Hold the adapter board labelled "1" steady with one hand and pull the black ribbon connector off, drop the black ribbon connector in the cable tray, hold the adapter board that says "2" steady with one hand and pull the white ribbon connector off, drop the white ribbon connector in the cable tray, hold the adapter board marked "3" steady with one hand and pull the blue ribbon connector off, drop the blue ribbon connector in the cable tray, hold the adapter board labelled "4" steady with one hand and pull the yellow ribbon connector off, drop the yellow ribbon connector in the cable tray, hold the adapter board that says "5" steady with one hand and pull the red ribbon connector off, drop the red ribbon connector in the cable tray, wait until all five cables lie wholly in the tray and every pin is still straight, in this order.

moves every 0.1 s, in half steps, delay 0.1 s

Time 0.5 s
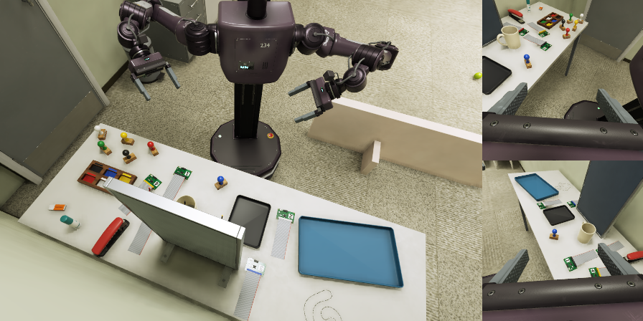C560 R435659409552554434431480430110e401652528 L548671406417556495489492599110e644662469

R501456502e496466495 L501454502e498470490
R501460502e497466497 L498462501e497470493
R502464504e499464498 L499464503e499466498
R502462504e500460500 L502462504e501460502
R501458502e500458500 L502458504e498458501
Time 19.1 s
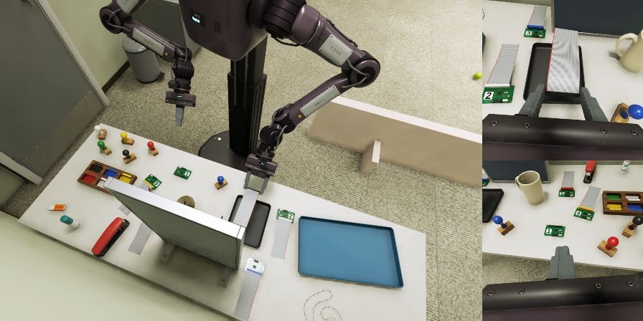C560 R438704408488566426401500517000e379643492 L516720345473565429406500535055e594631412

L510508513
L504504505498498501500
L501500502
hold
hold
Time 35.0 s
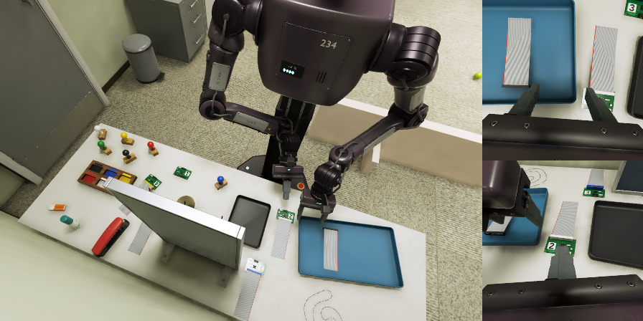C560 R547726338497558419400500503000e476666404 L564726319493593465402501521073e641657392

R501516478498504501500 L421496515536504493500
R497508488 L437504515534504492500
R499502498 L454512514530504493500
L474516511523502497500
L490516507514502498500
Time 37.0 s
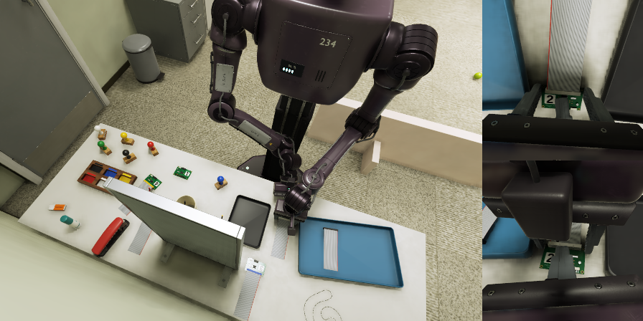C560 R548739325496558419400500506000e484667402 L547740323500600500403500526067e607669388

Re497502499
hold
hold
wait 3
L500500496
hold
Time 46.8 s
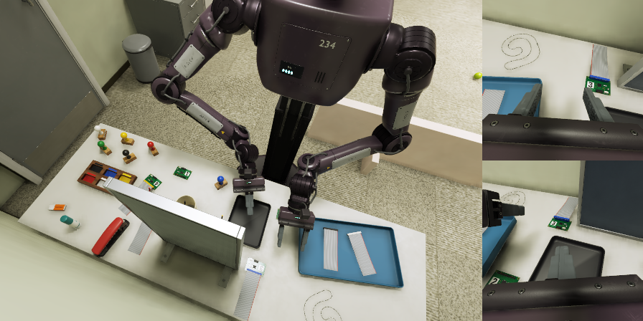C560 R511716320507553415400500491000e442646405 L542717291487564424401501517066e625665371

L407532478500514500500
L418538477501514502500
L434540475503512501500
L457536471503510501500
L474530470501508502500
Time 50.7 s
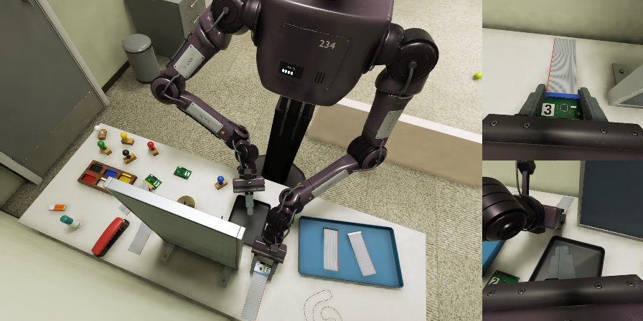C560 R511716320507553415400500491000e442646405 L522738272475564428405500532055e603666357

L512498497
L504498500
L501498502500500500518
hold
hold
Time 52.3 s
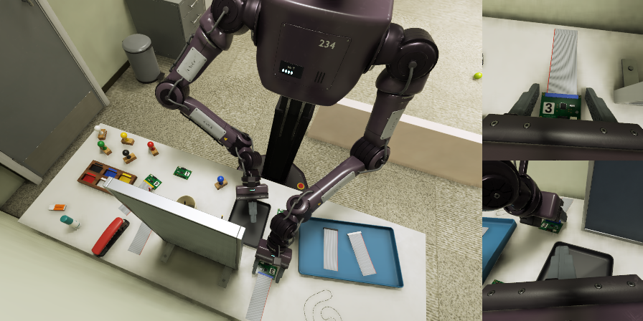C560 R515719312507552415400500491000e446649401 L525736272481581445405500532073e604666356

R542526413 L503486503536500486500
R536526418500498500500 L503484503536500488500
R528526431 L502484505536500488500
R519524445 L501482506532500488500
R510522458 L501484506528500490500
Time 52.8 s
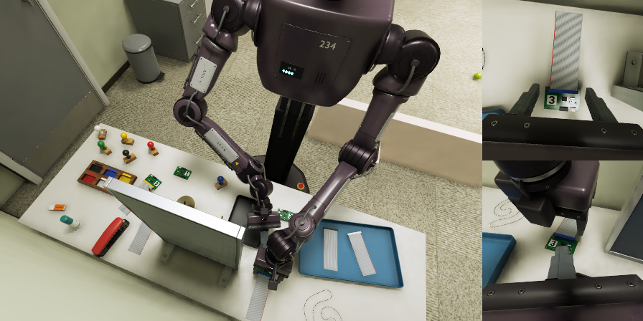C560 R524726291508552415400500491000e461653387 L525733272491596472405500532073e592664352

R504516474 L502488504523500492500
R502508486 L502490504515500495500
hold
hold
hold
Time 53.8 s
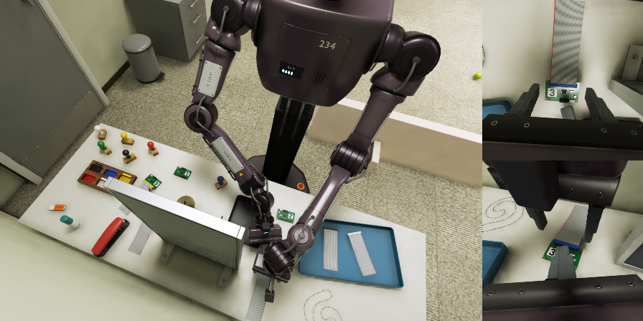C560 R526732281508552415400500490000e470655382 L525730273496599490405500533073e583660348

R504528479 L499528503
R499524494503500501500 L498530501
R497524503505500502500 L499526503
R495526509506500504500 L500522504
R491538515511500504500 L501516502
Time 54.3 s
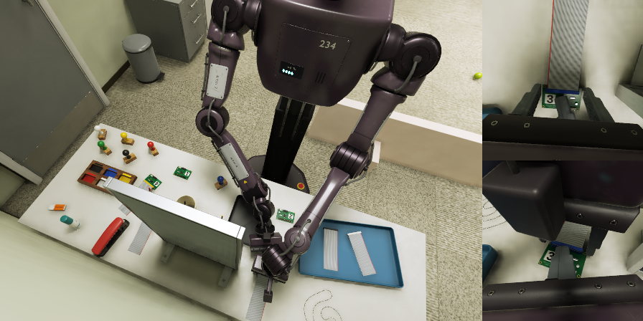C560 R527739275507554416400500492000e479656379 L525738273497599490405500532067e582659345

R490546517512500503500 L499508498
R490550517 L498504496
R490550517513498505500
hold
hold
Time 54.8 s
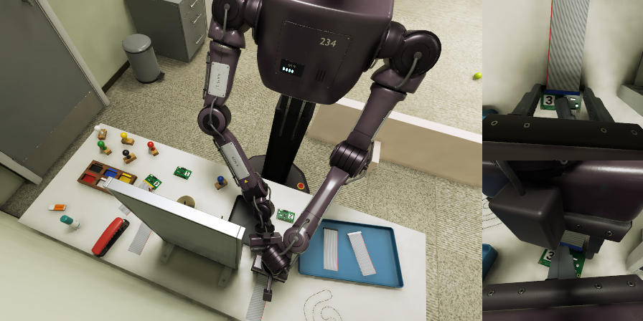C560 R526739276507554416400500492000e480656379 L525740273497599490405500532067e581657344

hold
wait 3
L498502496
hold
L498500496
hold
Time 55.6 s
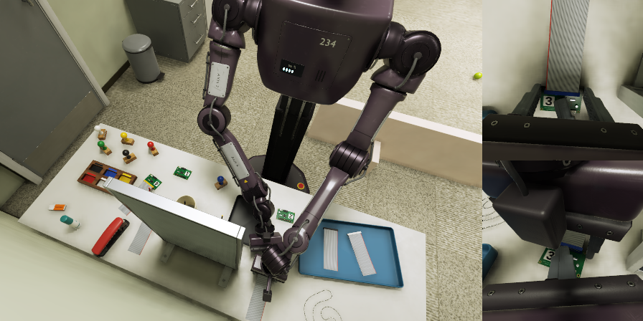C560 R526739276507554416400500491000e480656379 L525740273497599490405500532067e581657344

hold
L501500497
L503500497500500500474
L503502497
hold
hold
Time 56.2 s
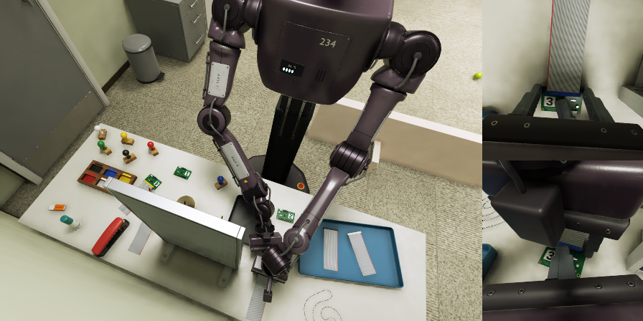C560 R526739276507554416400500491000e480656379 L525740273497599490405500532067e581657344

hold
hold
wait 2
L501500497
L497494497
L494490496
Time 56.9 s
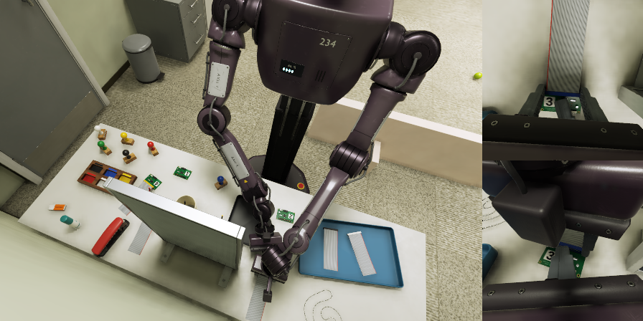C560 R526739276507554416400500491000e480656379 L525740273496599490405500532055e581657344

L494488496496500495500
L494488496494500492500
L498488495497500497500
L499488494500500504500e501506508
L499488494503500512500e502510514
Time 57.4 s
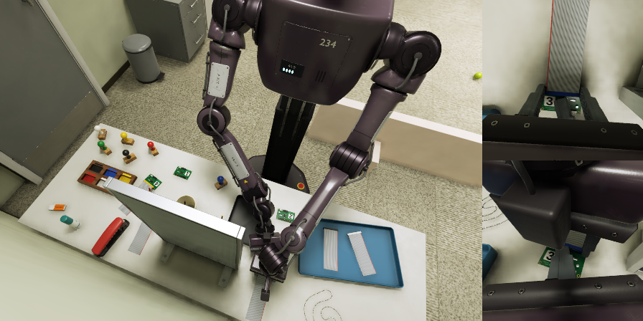C560 R526739275507554416400500491000e480656379 L525740273500599488405504532055e581657343

L499488494504500514500
L498488495501500506500
L496490495496500495500
L496490495
L500492500
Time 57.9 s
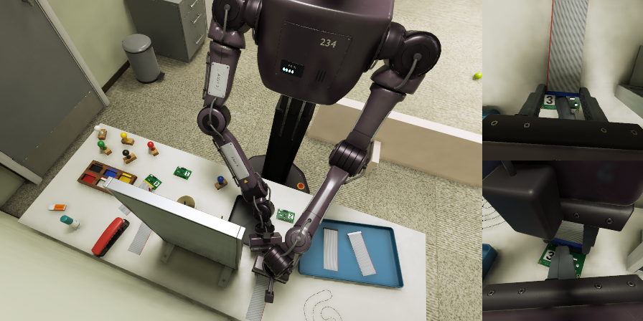C560 R526739276507554416400500491000e480656379 L524738272495599489405499532055e581658345

L501490502502500499500
L502488499
L501484497
L502480499
L500478500
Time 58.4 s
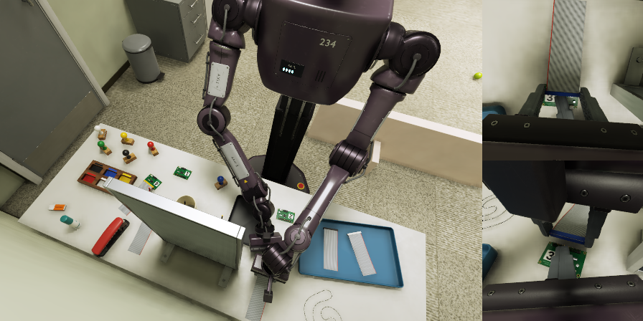C560 R526739276507554416400500491000e480656379 L524734272496599489405500532055e581659346

L502478499
L501488497
L501498497
hold
hold
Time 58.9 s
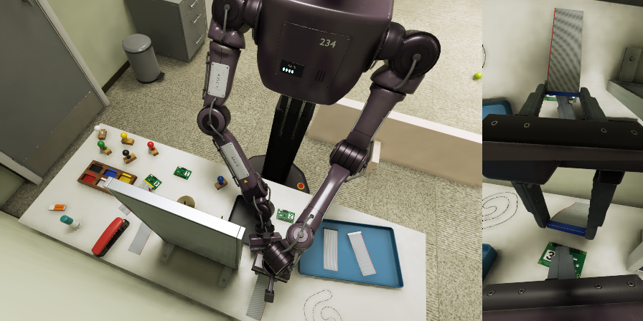C560 R526739276507554416400500491000e480656379 L524729272496599489405500532055e582659347

hold
hold
L499502498
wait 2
L499502498
hold
R492546517513500505500
R496526511508500503500
R500504504500500500500 L499500498
R500490504 L500488500497498499500
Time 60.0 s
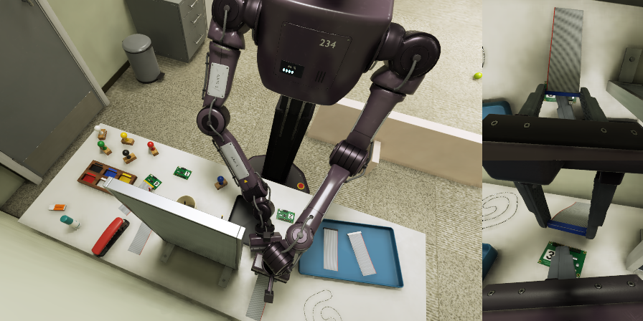C560 R526739276507553415400500492000e479656379 L524730272496599489405500532055e582659347

R500476511 L503472503494496501500
R503454531 L517458510487496501500
R510446557500502500500 L535456519483494501500
R524454575500506500500 L557470534479490503500
R541466587503510501500 L575488541479490503500
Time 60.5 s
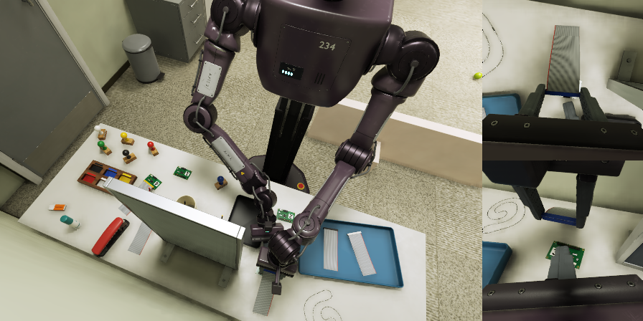C560 R528729284506553416400500493000e469655382 L529721274496598479404502527055e589664352

R551474591504514500500 L588502546479490503500
R556478591503516501500 L595506547477490503500e616502560
R556480591503514501500 L596508549477490503500e623488555
R551480589503514501500 L595506552477490503500e628470537
R537484569502512499500 L593506553479490503500
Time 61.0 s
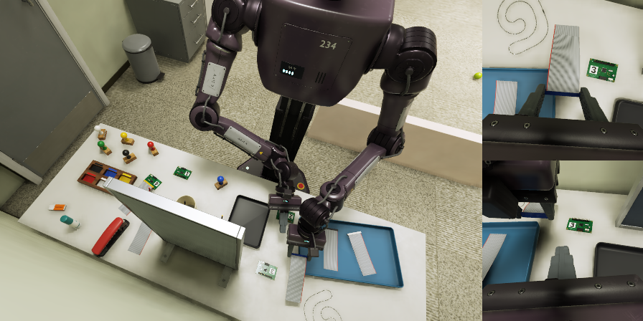C560 R540723306497556417400500504000e472658387 L552721286496592460402503518055e620666369

R527490545502508499500 L593506551479490503500
R512496521 L591506552477490503500
R501500508 L593506551477490502500e590424495
L593504551478490501500
L593504553477490502500
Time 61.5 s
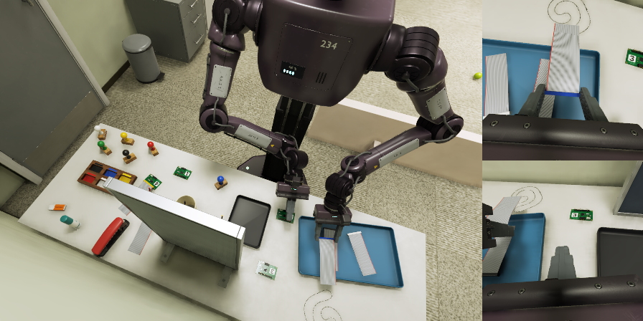C560 R546720317492557419400500510000e478660387 L580722301498580440400503507055e653648372

L587508547477490502500
L577514540478488501500
L554528528481490502500
L531542517483492501500
L512542508487494501500
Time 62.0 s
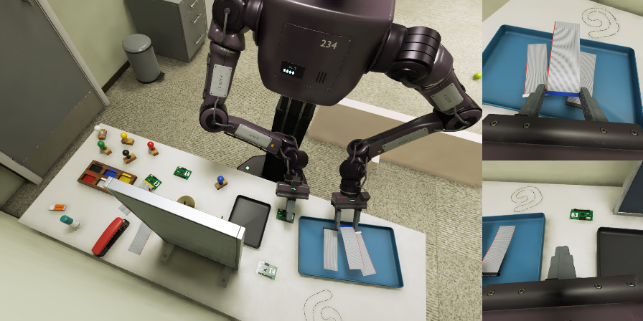C560 R546720317492557419400500510000e478660387 L600727312502567426400501498055e661639376

L501532502492496501500
L499520503496498500500
L499508503
hold
hold
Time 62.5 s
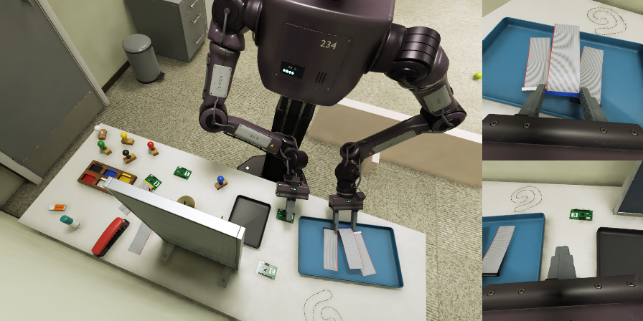C560 R546720317492557419400500510000e478660387 L601733312504562422400500495055e656645380

hold
hold
L499498503
L500496504
hold
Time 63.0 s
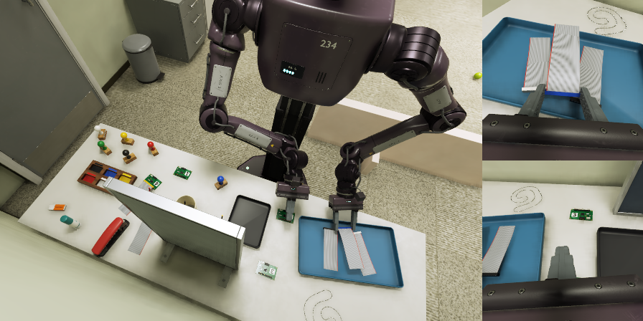C560 R546720317492557419400500510000e478660387 L601733312504563422400500495055e656645380

hold
hold
L499498503500500500518
hold
hold
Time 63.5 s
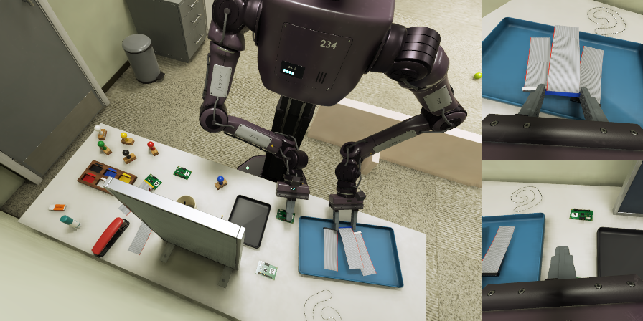C560 R546720317492557419400500510000e478660387 L601733313504563422400500495055e657645380

hold
hold
hold
hold
hold
R489492509 L497490503504500500500
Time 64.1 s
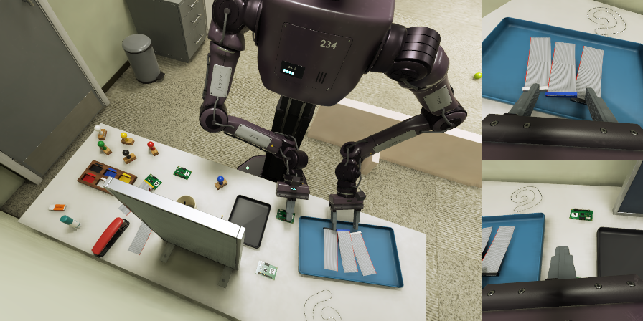C560 R546720317492557419400500510000e478660387 L601733313504563422400500495073e657645380

R476486520 L494480505509502500500
R459480531 L482470513517504499500
R448474541 L465464520528504499500
R451474537 L447466528532504499500
R462482528 L434470534535506500500
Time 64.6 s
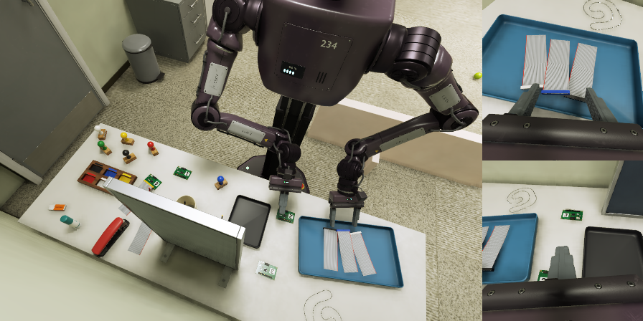C560 R538716323492558419400500510000e470658388 L597727315503573432400501497073e661640377

R481490515 L427474537537506499500e490514502
R494496507 L427474537537506499500e477530521
L438476532530504500500e469540538
L454482525522504499500e463542549
L471490517513502501500e470530540
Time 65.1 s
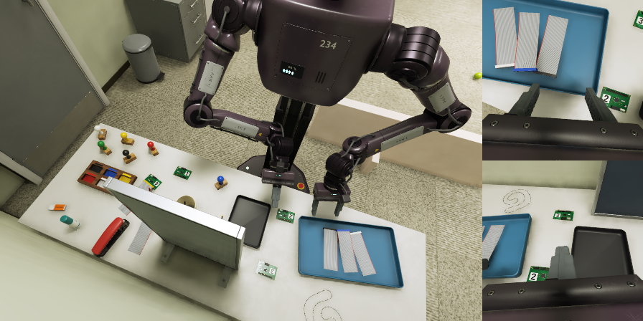C560 R533714327492557419400500510000e466657389 L579720323501591459400502503073e657645379

L485494511506500499500
hold
hold
hold
hold
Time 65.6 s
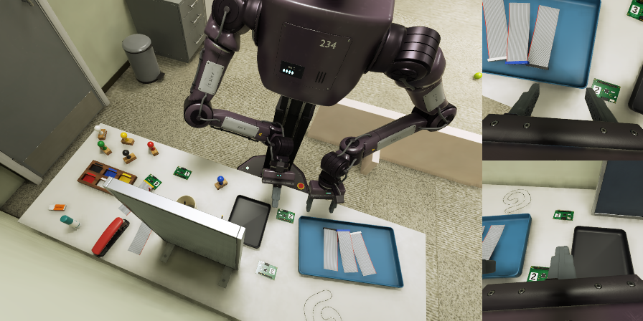C560 R533714327492557419400500510000e466657389 L575719326501593464400502504073e653648383

hold
hold
B501498498
B502491492
B504481484
L493498503 B507471476
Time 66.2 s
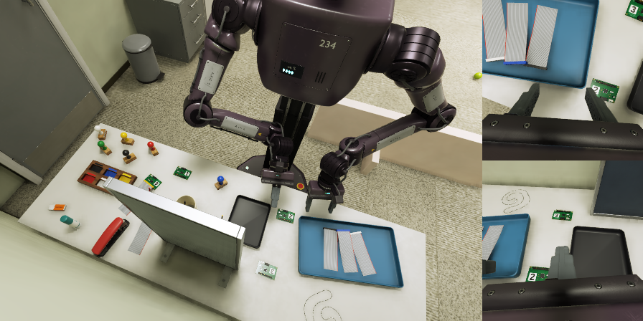C560 R531714327491557419401499511000e464657390 L573719325500594465400502505073e651648382

B509461468
B510453461
L497498503500500500500 B511446456
B512442452
B513438448
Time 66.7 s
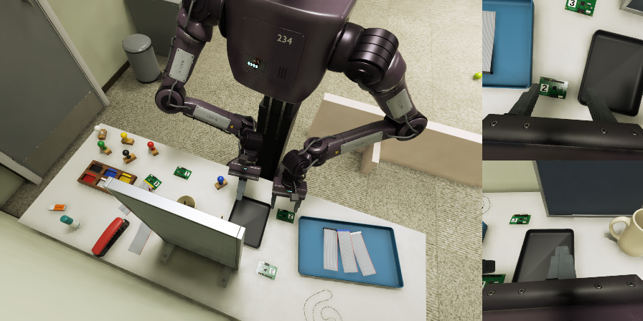C560 R496714335480557421403500524000e438657406 L537719327495594465402502518073e623649374

B513436446
B513435446
B513437447
B513439450
B512443453
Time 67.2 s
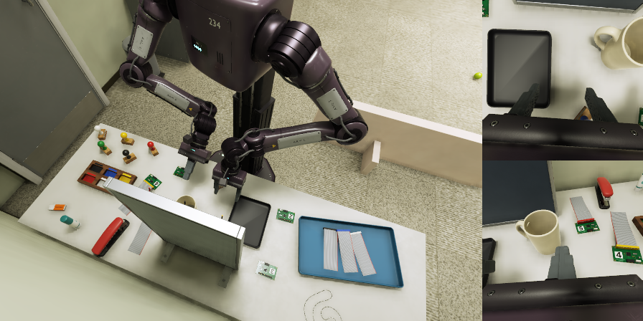C560 R445714356465557426410500543000e404657437 L484719340488594467407502537073e578648369

B510450458
B509457463
L504500500 B508465470
B506474478
B504484487
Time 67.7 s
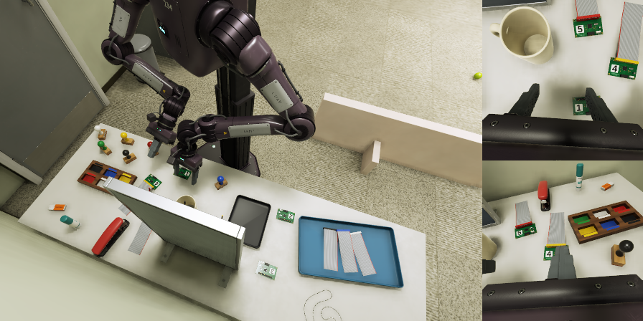C560 R412714377455557432417500556000e382657465 L449719356484593468414502550073e544648371

hold
hold
hold
hold
hold
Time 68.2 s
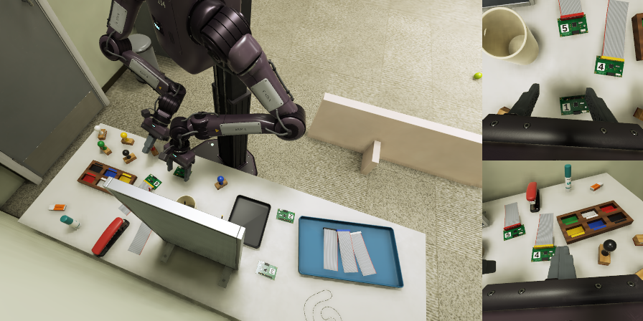C560 R406714381452557434419500558000e379657469 L442719360482594469415502553073e539648372

hold
hold
hold
hold
hold
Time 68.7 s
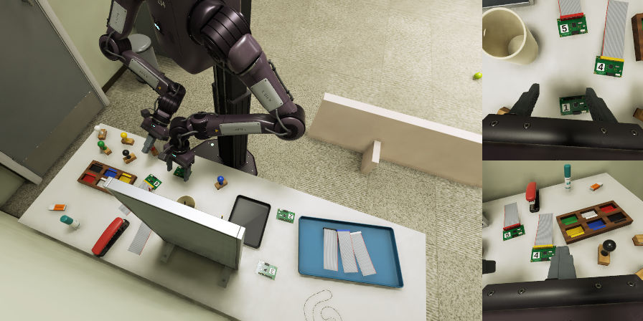C560 R406714382452557434419500558000e379657469 L441719360483594469415502553073e538649372

L487502501504500498500
R501500502 L468504501506502495500
R507508497 L444510501511502491500
R518518487 L420512498517502490500
R531534475 L407516498521504488500
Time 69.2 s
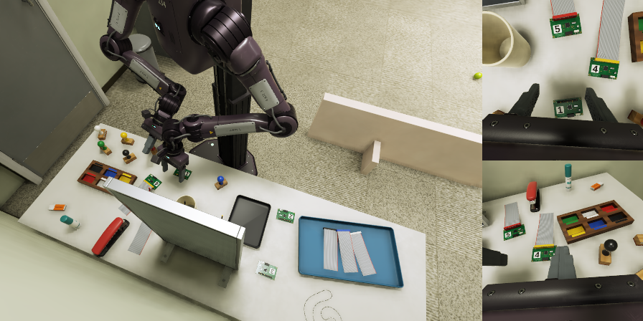C560 R406714381452557434419500558000e380657469 L437720360485595473416502554073e531657381

R541546464 L403518497522504486500
R534550459 L411520498520504487500
R517546460 L428522501519504489500
R501536469 L453524503515504493500
R492522477 L477522503509502496500
